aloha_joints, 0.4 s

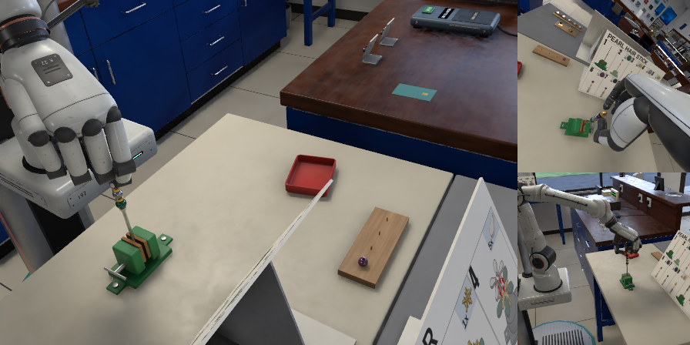R joints 26 -18 121 -2 47 -29, 498 -160 186, 0 0 -100, 97 -25 0, 11, tips 24 43 155, 25 90 156, 9 61 106, -14 57 94, -30 55 85. Torso joints 409. Camera 992 -451 579, -49 62 -61, 82 57 -8
[0.454, -0.306, 2.120, -0.027, 0.817, -0.514, 0.08, 0.024, 0.043, 0.155, 0.025, 0.090, 0.156, 0.009, 0.061, 0.106, -0.014, 0.057, 0.094, -0.030, 0.055, 0.085, 0.409]

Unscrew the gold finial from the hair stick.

[0.454, -0.306, 2.120, -0.026, 0.817, -0.514, 0.02, 0.024, 0.048, 0.155, 0.025, 0.083, 0.157, 0.009, 0.062, 0.106, -0.014, 0.057, 0.094, -0.030, 0.056, 0.084, 0.409]
